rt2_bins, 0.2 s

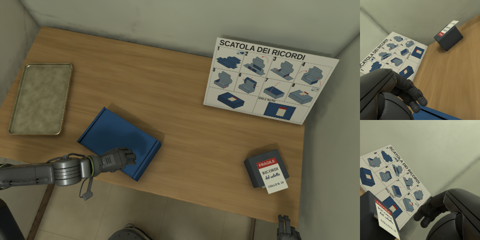R 629 -289 917, 65 20 -74, 63 41 66, 38, tips 13 15 105, 20 67 106, 5 66 106, -8 33 56, -18 33 50. L 479 221 934, 22 -13 -97, -84 48 -26, 26, tips 13 -21 105, 18 -59 105, 4 -59 105, -11 -59 102, -23 -61 92. Base. Camera 483 -9 1769, 26 21 -94, 61 -80 -1

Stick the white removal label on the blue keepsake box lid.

0 152 124 130 121 118 153 153 128 130 128 128 128 128 128 127 128 128 128 128 128 128 128 128 128 128 128 128 128 174 128 128 128 128 128 128 128 128 128 128 128 128 128 128 128 128 128 128
